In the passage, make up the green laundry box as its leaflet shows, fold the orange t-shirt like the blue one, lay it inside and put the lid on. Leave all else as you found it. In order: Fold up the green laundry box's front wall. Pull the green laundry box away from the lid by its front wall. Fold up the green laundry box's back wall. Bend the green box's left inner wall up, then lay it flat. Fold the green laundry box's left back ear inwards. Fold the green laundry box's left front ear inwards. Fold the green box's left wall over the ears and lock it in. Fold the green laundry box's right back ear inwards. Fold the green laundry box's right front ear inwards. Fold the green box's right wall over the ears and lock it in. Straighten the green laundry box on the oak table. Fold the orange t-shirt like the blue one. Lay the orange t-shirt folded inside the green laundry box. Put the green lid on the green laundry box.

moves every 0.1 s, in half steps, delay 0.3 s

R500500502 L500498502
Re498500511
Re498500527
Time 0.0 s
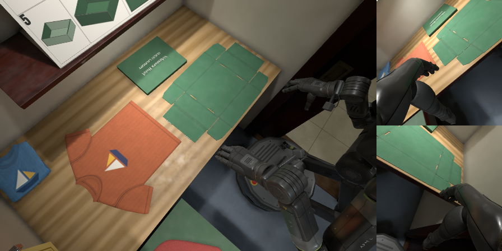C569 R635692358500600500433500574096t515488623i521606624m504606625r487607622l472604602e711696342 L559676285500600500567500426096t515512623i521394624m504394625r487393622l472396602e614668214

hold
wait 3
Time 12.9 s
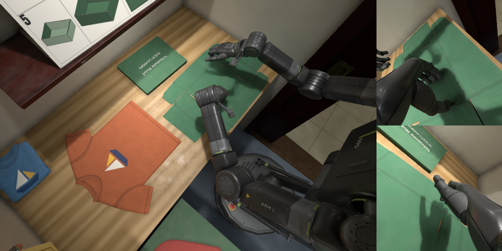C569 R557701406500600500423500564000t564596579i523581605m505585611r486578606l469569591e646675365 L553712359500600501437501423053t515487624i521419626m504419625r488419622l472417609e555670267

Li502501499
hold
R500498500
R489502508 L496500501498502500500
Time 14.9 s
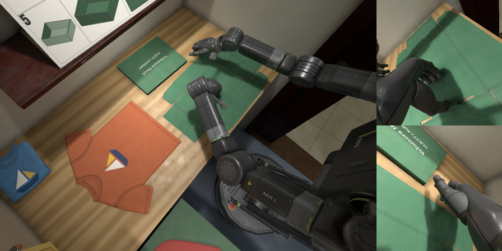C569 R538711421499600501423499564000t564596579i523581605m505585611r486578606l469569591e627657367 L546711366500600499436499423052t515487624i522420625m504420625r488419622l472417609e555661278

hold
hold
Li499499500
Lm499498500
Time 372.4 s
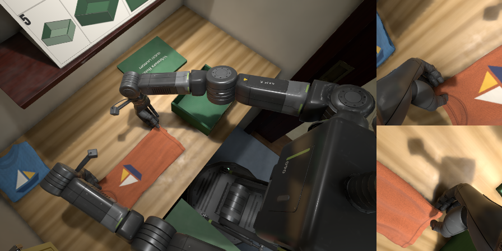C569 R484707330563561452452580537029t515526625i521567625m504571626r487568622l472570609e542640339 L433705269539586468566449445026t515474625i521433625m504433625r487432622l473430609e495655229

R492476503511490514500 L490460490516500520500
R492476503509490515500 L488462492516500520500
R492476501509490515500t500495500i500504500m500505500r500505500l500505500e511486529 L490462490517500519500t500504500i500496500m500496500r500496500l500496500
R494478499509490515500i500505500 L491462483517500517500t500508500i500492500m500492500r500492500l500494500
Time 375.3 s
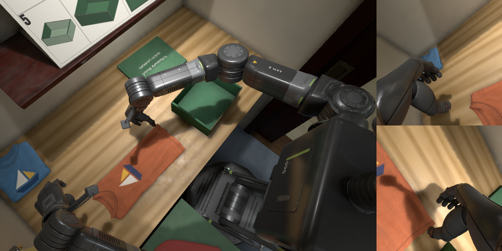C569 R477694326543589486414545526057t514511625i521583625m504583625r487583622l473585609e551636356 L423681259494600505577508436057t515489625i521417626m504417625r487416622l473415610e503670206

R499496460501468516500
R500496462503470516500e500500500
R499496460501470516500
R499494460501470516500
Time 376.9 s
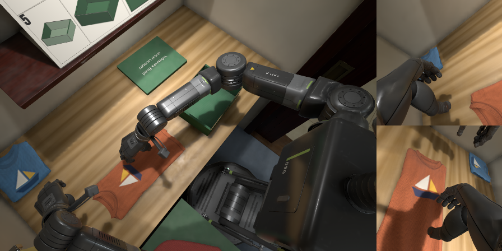C569 R473698296509599505416510447057t514511625i521583625m504583625r487583622l473585609e552643354 L423681259494600505577508436057t515489625i521417626m504417625r487416622l473415610e503670207

R505546467493468507500
R505548479495478505500
R503540491
R502522500
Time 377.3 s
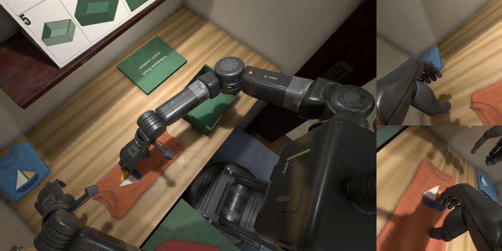C569 R473702288502600502428503430057t514511625i521583625m504583625r487583622l473585609e551646351 L423681259494600505577508436057t515489625i521417626m504417625r487416622l473415610e503670207

hold
R504500501
hold
hold
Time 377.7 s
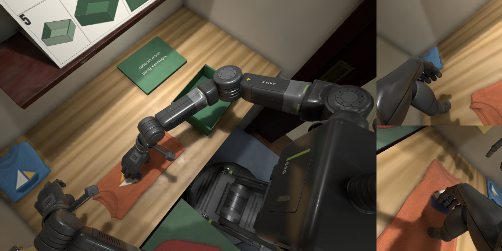C569 R473710285500600500435500424057t514511625i521583625m504583625r487583622l473585609e551651347 L423681259494600505577508436057t515489625i521417626m504417625r487416622l473415610e503670207

hold
hold
R500496502
hold
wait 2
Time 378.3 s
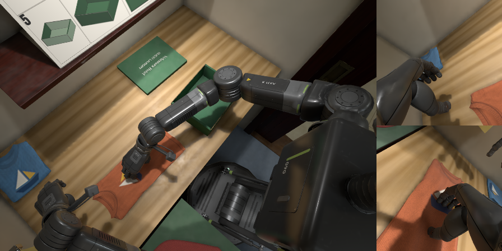C569 R473710285500600500435500424057t514511625i521583625m504583625r487583622l473585609e552651347 L423681259494600505577508436057t515489625i521417626m504417625r487416622l473415610e503670207

R502500502
R502504502
R502508502
R502508500
R502506500
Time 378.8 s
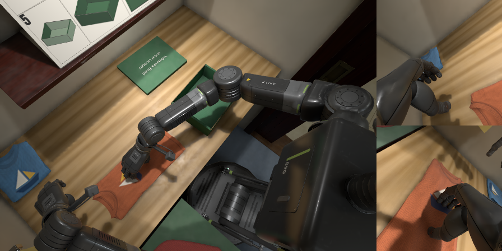C569 R473710285500600500435500424057t514511625i521583625m504583625r487583622l473585609e551651347 L423681259494600505577508436057t515489625i521417626m504417625r487416622l473415610e503670207

R504504499
R504504501t501502500i500498500m501498500r500498500l500498500
Rt501508499i500496500r500494500l500494500
R502504502t501515499i500493500m500497500
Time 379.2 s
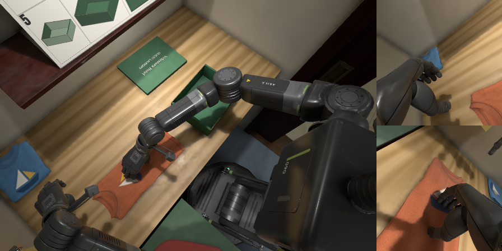C569 R473712285500600500435500424057t514511625i521583625m504583625r487583622l473585609e552652347 L423681259494600505577508436057t515489625i521417626m504417625r487416622l473415610e503670207

Rt501519497i500490499m500495499r500495500l500496500
R504504501t500511499m500495500r500496500l500496500
Rt500503500m500495501r500494500l500494500
R504504501t500498501i500498500m500496501r500494500l500494500
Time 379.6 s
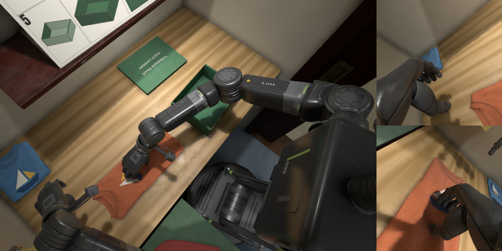C569 R473712285499600499435499424043t515521624i521578625m504581625r487578622l473580609e552652347 L423681259494600505577508436057t515489625i521417626m504417625r487416622l473415610e503670207

Rt500497501m500496501r500495500l500495500
Rm500497500r500497500
Rt500495501i500502501m500499501r500501500l500501500
Rt499491501i500505501m500502501r500506500l500506500
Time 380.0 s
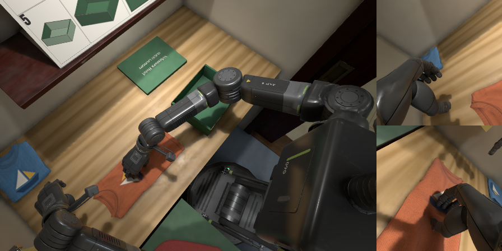C569 R473712285499600499435499424031t516528623i521572625m504576625r487571622l473573609e552652347 L423681259494600505577508436057t515489625i521417626m504417625r487416622l473415610e503670207

Rt499489501i500507501m500504501r500509500l500509500
Rt500490500i500506500m500505500l500508500
Rt500492500i500506500
Rt500493500m500504501r500502500
R502504502t500494500i500505500m500504501
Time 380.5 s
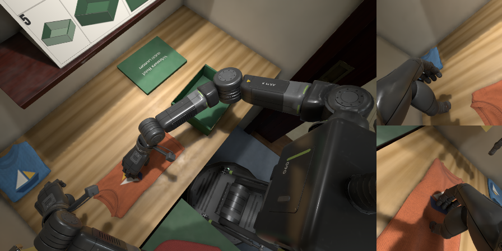C569 R473712285499600499435499424039t515521624i521574625m504575625r487575622l473577610e552652347 L423681259494600505577508436057t515489625i521417626m504417625r487416622l473415610e503670207

Rt500499500i500501500m500500501r500499500l500499500
Rt500507500i500498500m500500501r500494500l500493500
Rt501516498i500493499m500498500
Rt502523496i500490499m500496500
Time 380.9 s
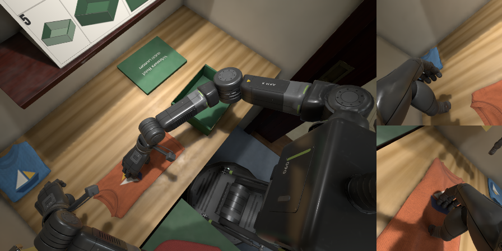C569 R473712285499600500435499424048t515514624i521577625m504578624r487579622l473582609e552652347 L423681259494600505577508436057t515489625i521417626m504417625r487416622l473415610e503670207

Rt502523494i500488498m500494499r500497500l500497500
Rt501512497i500492499m500494500r500496500l500496500
Rt500502500i500496500r500495500l500496500
Rt499494503i500501501r500498500l500498500
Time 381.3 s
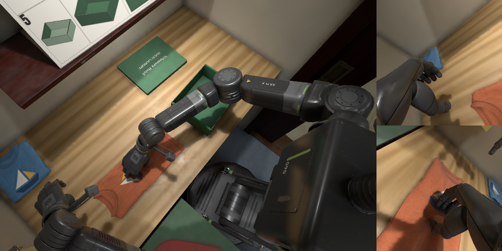C569 R473712285499600500435499424030t516528623i521571624m504576624r487573622l473575609e552652346 L423681259494600505577508436057t515489625i521417626m504417625r487416622l473415610e503670207

R505504503t499487503i500506501m500501501r500502500l500502500
Rt499484503i500508501r500504500l500504500
Rt499487502i500508501m500502501
Rt499491502i500507501m500502502r500503500
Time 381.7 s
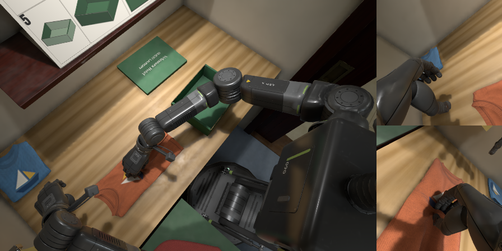C569 R473713285499600500435499424015t516538621i521564624m504571624r487569622l473571609e552652346 L423681259494600505577508436057t515489625i521417626m504417625r487416622l473415610e503670207

Rt499496501i500502501m500500501r501500500l500499500
R504506501t500503500i500499500m500501501r500495500l500495500
Rt501511498i500495499m500499500
R504506501t501518496i500492499m500497500
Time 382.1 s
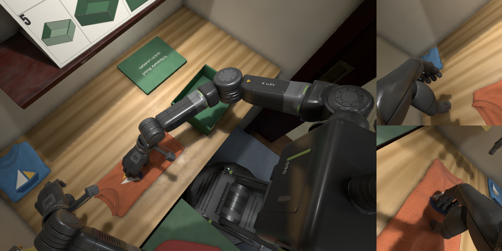C569 R473712285499600499435499424033t515524624i521571625m504572625r487573622l473575610e552652347 L423681259494600505577508436057t515489625i521417626m504417625r487416622l473415610e503670207

R504504501t502519494i500491498m500496499
Rt502521492i500488497m500493499r500498500l500498500
R505504503t501513495m500494499r500496500l500496500
Rt500506499
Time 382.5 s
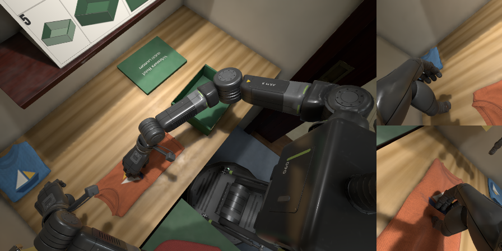C569 R473712285499600499435499424016t516537621i521565624m504570624r487568622l473570610e552652346 L423681259494600505577508436057t515489625i521417626m504417625r487416622l473415610e503670207

Rt500502500i500495499m500497500r500497500l500496500
R504504501t499497502i500497500m500499501r500497500l500497500
Rt499494503i500498500r500497500l500497500
R504506501t499493503i500500501m500500501
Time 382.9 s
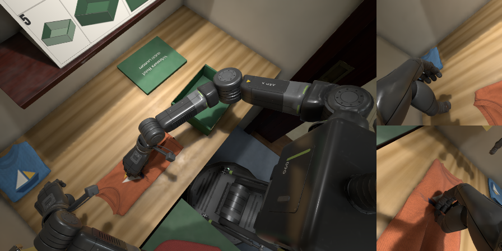C569 R473713285499600500435499424000t517547618i521561623m504564623r487564622l473566610e552652346 L423681259494600505577508436057t515489625i521417626m504417625r487416622l473415610e503670207

Rt499494503r500498500
Rt499494502i500502501r501500500
R505506503t499491503m500501502r500502500l500502500
Rt500496502m500503502r500499500l500499500
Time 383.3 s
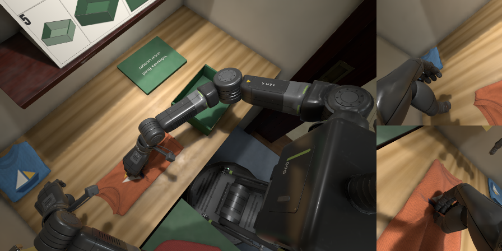C569 R473713285499600499435499424005t516541621i521559624m504563623r487561622l473563610e552652346 L423681259494600505577508436057t515489625i521417626m504417625r487416622l473415610e503670207

R505506503t501503499i500499500m500501501
R505506503t501510497i500496499m500499500
Rt501511497i500495499r500498500l500499500
Rt502516493i499492497m500496499
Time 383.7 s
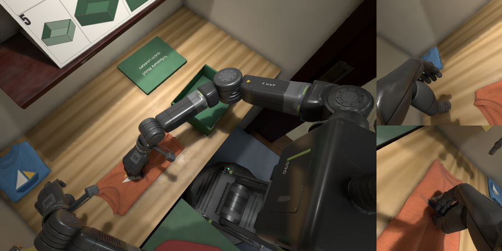C569 R473712285499600499435499424010t515537623i521560624m504564624r487561622l472563610e552652346 L423681259494600505577508436057t515489625i521417626m504417625r487416622l473415610e503670207

R505504503t503521489i499488495m500494498l500499500
Rt504527484i499483493m500492497r500499500l500498500
Rt505528483i499481492m500493498
Rt505530481i499480491m500494498r500499500
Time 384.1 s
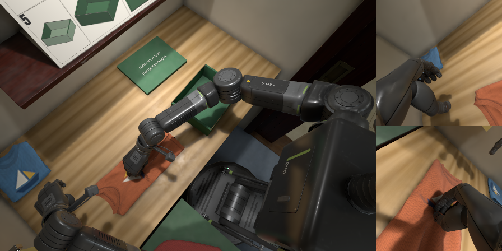C569 R473713285499600499435499424000t516545621i521558624m504561623r487559622l472561610e552652346 L423681259494600505577508436057t515489625i521417626m504417625r487416622l473415610e503670207

R502504502t506530480i500478490m501493497r500498500l500499500
Rt507530480i502477490l500498500
R502506502
R504506501t506530480m500493497r500499500
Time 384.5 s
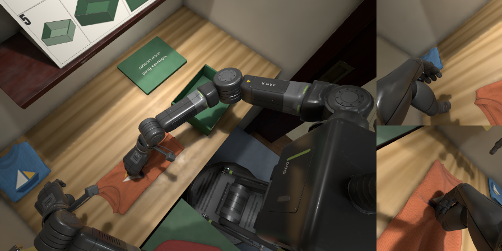C569 R473713285500600500435499424000t513548620i517559624m504558623r487558622l472560610e552652346 L423681259494600505577508436057t515489625i521417626m504417625r487416622l473415610e503670207

Rm500492497r500499500
R506504501
Rt506530480i498478490r500499500l500499500
hold
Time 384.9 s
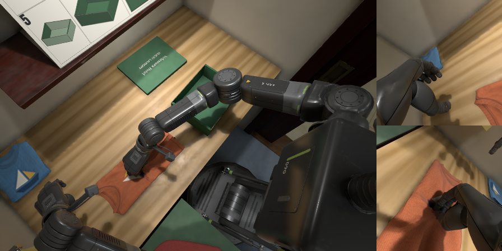C569 R472713285499600499435499424000t515549620i522557624m504558623r487556622l472558610e552652346 L423681259494600505577508436057t515489625i521417626m504417625r487416622l473415610e503670207

Rm500492497r500499500
Ri499477490r500499500
hold
Rt507531479i499477489m501492496r500498500l500499500
R503500504i499477489m501491497
R503488504502500500500
R505476503
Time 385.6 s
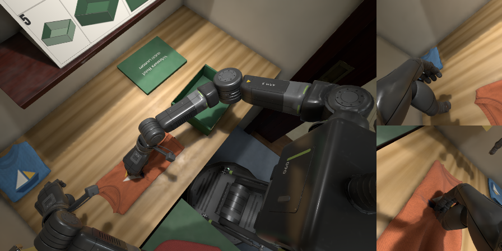C569 R473713285500600499435499424000t514549620i520557625m504557623r487555622l472557609e552652346 L423681259494600505577508436057t515489625i521417626m504417625r487416622l473415610e503670207

R504468501t506532479i497477489m500491496l500499500
R504466501
R502466500r500499500
R502468502
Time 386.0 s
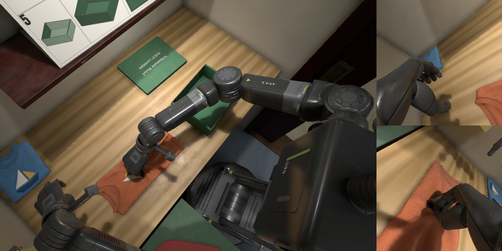C569 R473710286500600500435500424000t515549620i522556625m504557624r487554622l472556609e552651347 L423681259494600505577508436057t515489625i521417626m504417625r487416622l473415610e503670207

R502468502
R502474502
R502484500
hold
